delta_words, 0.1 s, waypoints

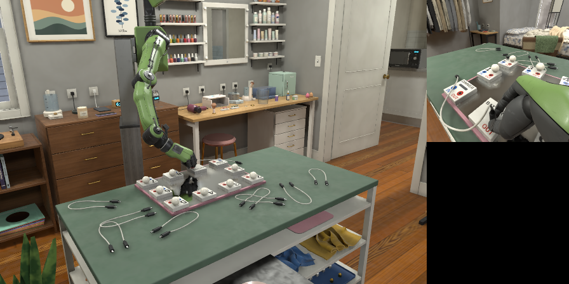R -108 532 1396, 27 84 47, 87 0 -49, 0, tips 18 37 124, 18 58 125, 6 45 63, -10 43 56. Base. Camera 1415, -1 29 96, 100 2 0

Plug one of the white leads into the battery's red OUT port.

R left 1 down 5 away 1 tipaway 0t499515494i501484494m500500501r500500500 B500500500
